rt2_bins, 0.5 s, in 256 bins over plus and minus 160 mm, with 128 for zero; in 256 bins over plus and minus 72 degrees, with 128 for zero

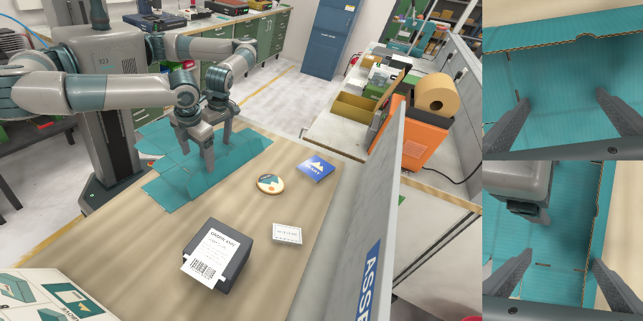R 660 -83 69, -2 22 -98, 100 -1 -2, 100. L 616 44 26, 1 0 -100, -2 -100 0, 109. Base. Camera 1092 -506 584, -42 65 -64, 78 62 12

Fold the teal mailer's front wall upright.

0 141 127 143 127 129 128 56 128 128 128 128 128 128 36 128 128 128
